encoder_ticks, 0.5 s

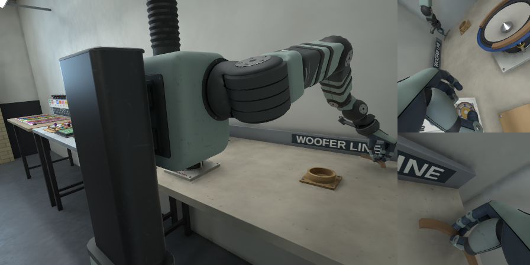R joints 107 10 13 59 42 -13 24, 652 -354 38, 1 0 -100, 57 -82 1, 6, tips 13 28 104, 21 46 106, 6 47 105, -8 34 51. L joints 170 64 0 102 40 -49 -122, 413 379 171, 1 0 -100, -34 94 0, 27, tips 13 -12 91, 13 -66 92, 5 -37 62, -9 -34 55. Torso joints 742. Base. Camera -294 -413 351, 70 67 -23, 68 -73 -7
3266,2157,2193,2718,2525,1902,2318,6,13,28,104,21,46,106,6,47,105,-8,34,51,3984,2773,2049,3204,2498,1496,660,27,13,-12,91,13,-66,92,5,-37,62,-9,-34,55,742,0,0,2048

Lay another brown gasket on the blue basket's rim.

3465,2151,2221,2966,2472,1979,2230,0,14,39,101,19,40,104,5,43,104,-8,34,48,3983,2773,2050,3204,2498,1496,660,27,13,-12,91,13,-66,91,5,-37,62,-9,-33,55,742,0,0,2048
